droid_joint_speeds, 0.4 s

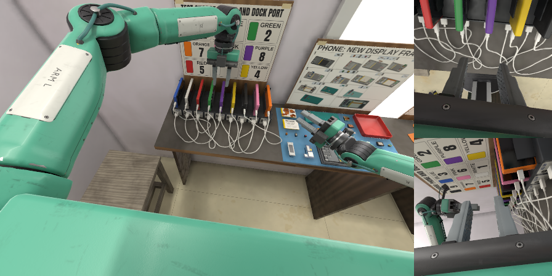R joints 69 72 -103 105 -119 -30 -80, 615 -294 162, 71 70 0, 0 0 -100, 30. L joints 100 7 -108 54 -65 89 -142, 709 32 221, -17 1 -99, -10 -99 1, 40. Torso joints 649. Base. Camera 129 8 630, 58 8 -81, 14 -99 0

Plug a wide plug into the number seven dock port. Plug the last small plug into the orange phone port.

done
